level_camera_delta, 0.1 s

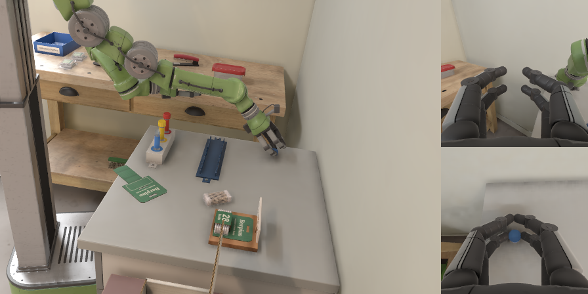R 273 644 1159, 70 71 -9, -13 0 -99, 0, tips 19 -7 146, 18 6 145, -18 18 146, -18 -18 146. L -21 506 1320, 93 0 37, 37 0 -93, 25, tips 18 20 146, 18 -21 147, -18 -21 146, -18 21 147. Base. Camera 679, 6 50 87, 99 -11 0

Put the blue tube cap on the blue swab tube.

R501476500500500500500t500502499i500498499m500494498r500506498 L500500500500500500499t500499499i500500500m500500500r500500499 B500500500
